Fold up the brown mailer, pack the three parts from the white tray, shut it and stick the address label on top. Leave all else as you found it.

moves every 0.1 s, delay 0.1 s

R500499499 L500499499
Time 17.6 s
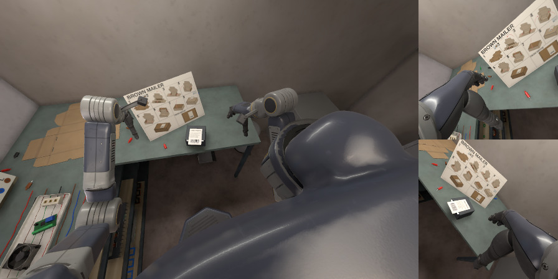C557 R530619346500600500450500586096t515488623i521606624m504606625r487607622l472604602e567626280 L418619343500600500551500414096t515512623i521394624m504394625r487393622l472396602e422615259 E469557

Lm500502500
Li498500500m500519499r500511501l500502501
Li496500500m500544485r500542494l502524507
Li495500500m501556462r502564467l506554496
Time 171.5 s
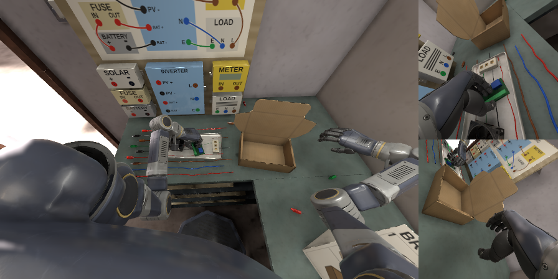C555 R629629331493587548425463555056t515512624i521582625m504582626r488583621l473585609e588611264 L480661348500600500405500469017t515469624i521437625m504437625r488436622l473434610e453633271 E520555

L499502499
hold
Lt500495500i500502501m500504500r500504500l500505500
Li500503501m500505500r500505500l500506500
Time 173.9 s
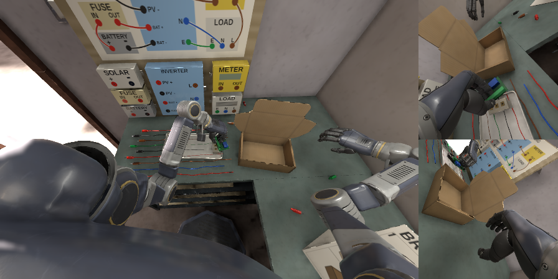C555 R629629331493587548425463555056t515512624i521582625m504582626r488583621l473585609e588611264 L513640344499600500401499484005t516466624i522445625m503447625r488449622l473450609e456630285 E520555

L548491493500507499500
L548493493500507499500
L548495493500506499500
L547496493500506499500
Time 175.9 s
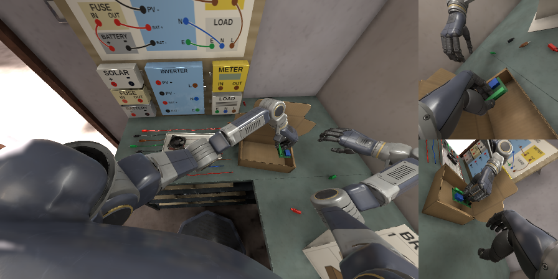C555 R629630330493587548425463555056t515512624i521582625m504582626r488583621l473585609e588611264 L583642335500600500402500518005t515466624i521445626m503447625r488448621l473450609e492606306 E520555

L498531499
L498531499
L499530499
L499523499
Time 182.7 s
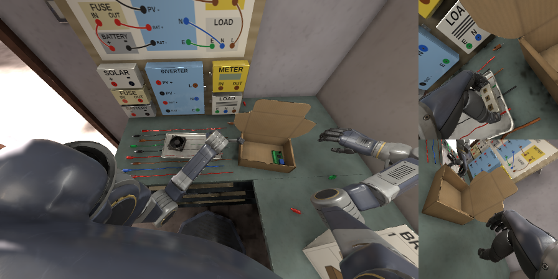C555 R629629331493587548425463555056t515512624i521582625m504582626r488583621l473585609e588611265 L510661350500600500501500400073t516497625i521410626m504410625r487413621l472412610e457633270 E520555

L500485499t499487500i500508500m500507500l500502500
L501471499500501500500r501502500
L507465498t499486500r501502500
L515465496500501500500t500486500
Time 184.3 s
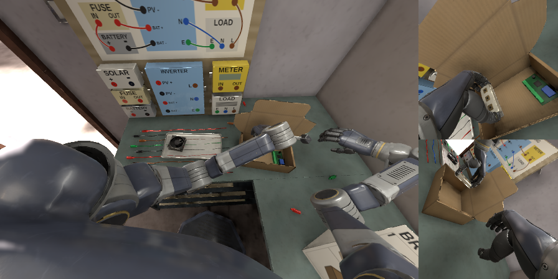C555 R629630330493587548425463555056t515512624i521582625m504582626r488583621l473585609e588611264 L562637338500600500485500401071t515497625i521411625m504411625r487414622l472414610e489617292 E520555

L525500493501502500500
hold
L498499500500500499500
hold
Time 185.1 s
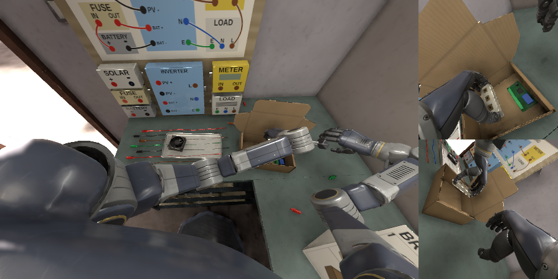C555 R629630330493587548425463555056t515512624i521582625m504582626r488583621l473585609e588611264 L574640335500600500482500402071t515497625i521411625m504411625r487414622l472414610e496613292 E520555

L498529500
L498529500
L498528499
L499521499
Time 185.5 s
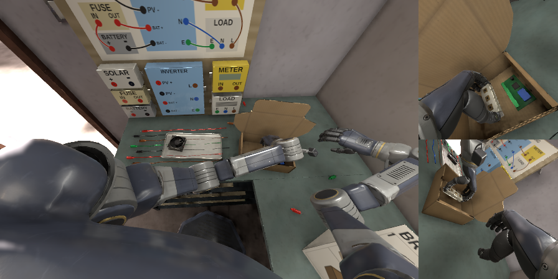C555 R629630330493587548425463555056t515512624i521582625m504582626r488583621l473585609e588611264 L574656335500600500482500402071t515497625i521411625m504411625r487414622l472414610e493616289 E520555

L499514499t500489500i500505500m500504500
L499507500t500496500i500502500m500501500r500501500
Lt500501500i500499500m500499500r500499500l500499500
L498498499t500502500i500498500m500498500r500497500
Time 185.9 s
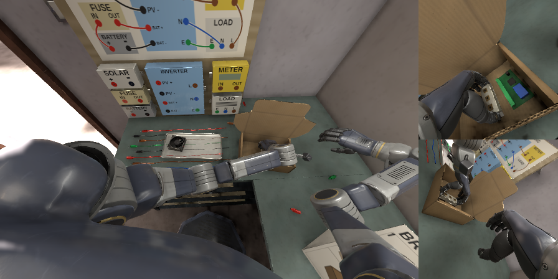C555 R629630331493587548425463555056t515512624i521582625m504582626r488583621l473585609e588611264 L574662335500600500482500402072t515498624i521411625m504410625r487414622l472414610e493617289 E520555

Lt500503500i500496500m500496500r500496500l500496499
Lt500504500i500495500m500496500r500495500l500496499
Lt500503500i500495500m500495500r500492500l500491497
hold
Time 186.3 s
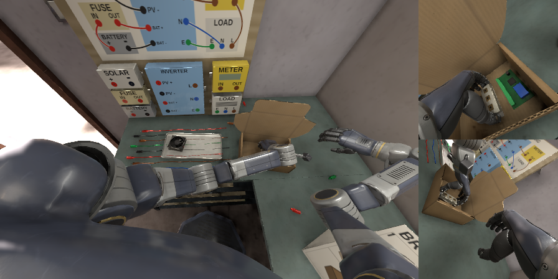C555 R629630331493587548425463555056t515512624i521582625m504582626r488583621l473585609e588611264 L574661335500600500482500402079t515501624i521407625m504407625r487410622l472411609e492617289 E520555

L499498500l500495498
L499490500l500498499
L499479499
L499467499
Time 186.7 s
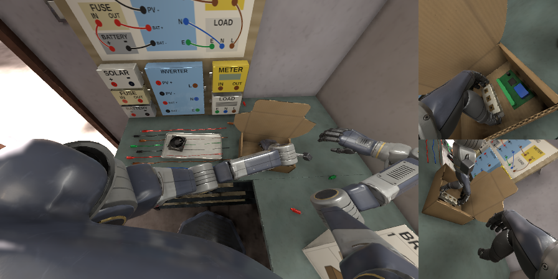C555 R629630331493587548425463555056t515512624i521582625m504582626r488583621l473585609e588611264 L574658335500600500482500402084t515503624i521404625m504404625r487403622l473404607e493616289 E520555

L496459500t500503500i500497500m500497500r500496500l499496498
L486459500
L474465499m500497500
L461478498500501500500t500501500
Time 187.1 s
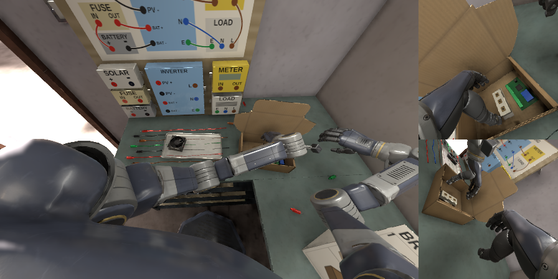C555 R629630331493587548425463555056t515512624i521582625m504582626r488583621l473585609e588611265 L572643335500600500482500402089t515505624i521401625m504402625r487401622l473404606e493615291 E520555

L452490498
L448495498e466520494
L448497499
L448499502500501501500
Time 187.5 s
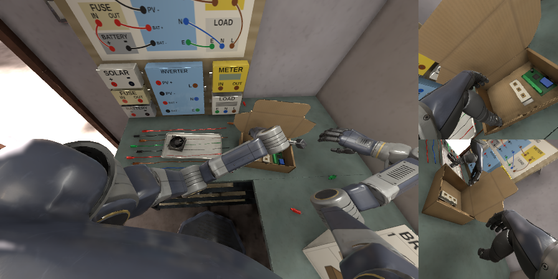C555 R629630331493587548425463555056t515512624i521582625m504582626r488583621l473585609e588611264 L553637335501600500482500402091t515506624i521401625m504400625r487400622l472403606e481623289 E520555

L448499504
L449500506500501500500
L449501507
L449502509
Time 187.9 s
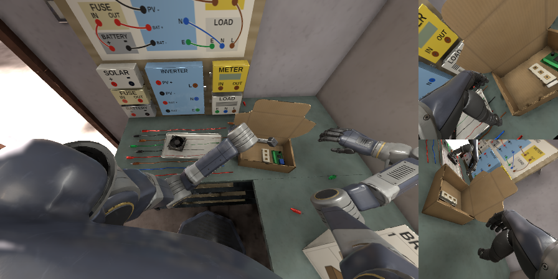C555 R629630331493587548425463555056t515512624i521582625m504582626r488583621l473585609e588610265 L530636337501600500480501402091t515506624i521401625m504400625r487400622l472403606e467630282 E520555

L449503510500501501500
L450504511
L450504512
L450503512500501500500
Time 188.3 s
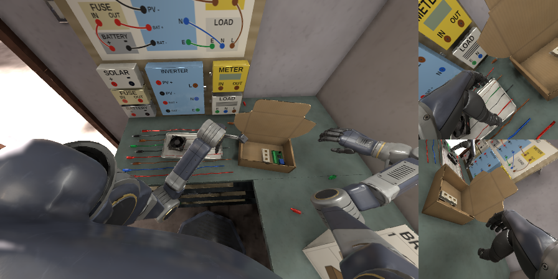C555 R629629331493587548425463555056t515512624i521582625m504582626r488583621l473585609e588610265 L505638343500600500479500402091t515506624i521401625m504400625r487400622l472403606e456633270 E520555

L450503512
L450504512
L451504512
L451504512
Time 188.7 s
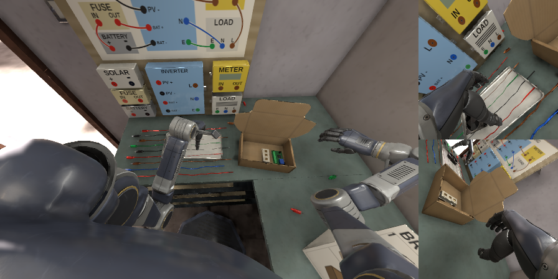C555 R629629331493587548425463555056t515512624i521582625m504582626r488583621l473585609e588610265 L486639348500600500478500402091t515506624i521401625m504400625r487400622l472403606e454633265 E520555

L450504512500501500500
L450504512
L454503511
L472502506
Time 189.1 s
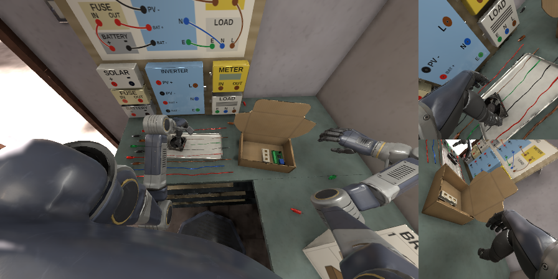C555 R629629331493587548425463555056t515512624i521582625m504582626r488583621l473585609e588610265 L464641354501600500477500403091t515506624i521401625m504400625r487400622l472403606e454633265 E520555

hold
L499499499
L500499499
hold
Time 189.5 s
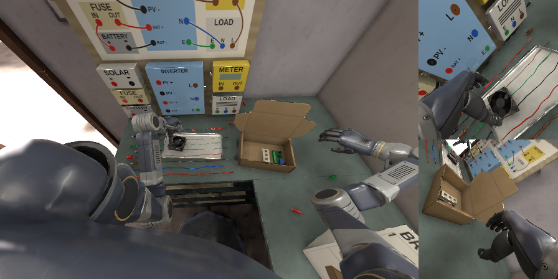C555 R629629331493587548425463555056t515512624i521582625m504582626r488583621l473585609e588610265 L457642355501600500477500403091t515506624i521401625m504400625r487400622l472403606e455633267 E520555

hold
L499518499
L499536499
L499538499
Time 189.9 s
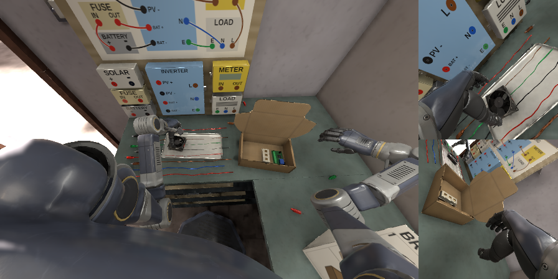C555 R629629331493587548425463555056t515512624i521582625m504582626r488583621l473585609e588610264 L457647355500600500477500403091t515506624i521401625m504400625r487400622l472403606e455633265 E520555

L500531499
L500521499
L500513499
L499506499
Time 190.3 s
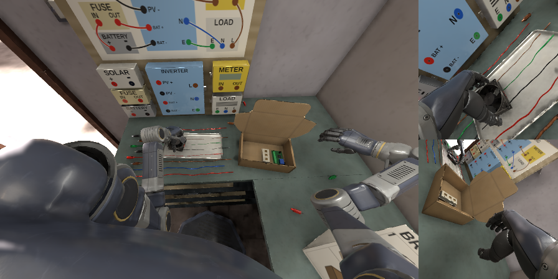C555 R629629331493587548425463555056t515512624i521582625m504582626r488583621l473585609e588611265 L457659355500600500477500403091t515506624i521401625m504400625r487400622l472403606e455633258 E520555

hold
hold
Lt500495500i500505500m500504500r500504500l500505502
Lt500488500i500512500m500512500r500512500
Lt500496501i500502501m500501500r500506500l500501501
